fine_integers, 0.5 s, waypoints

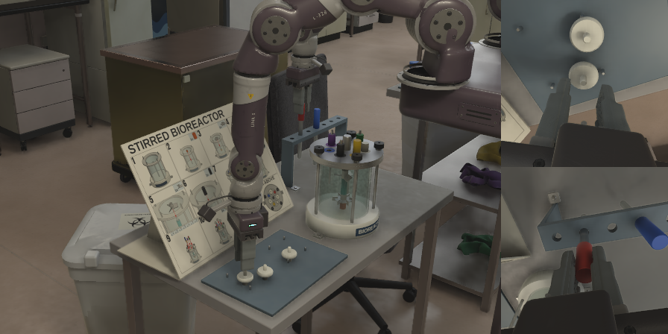R 580 -113 222, 0 0 -100, 1 -100 0, 17. L 333 411 71, 1 1 -100, -86 51 0, 29. Base. Camera -426 1274 782, 60 -69 -40, -76 -65 0
57956,-11318,22241,-31398,-139,-53,1743,33313,41104,7074,-15564,27199,24,2900,0,0,0

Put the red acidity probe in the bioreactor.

55911,-10428,33630,-31353,-1030,39,7,33302,41100,7082,-15563,27195,20,2900,0,-6,-2
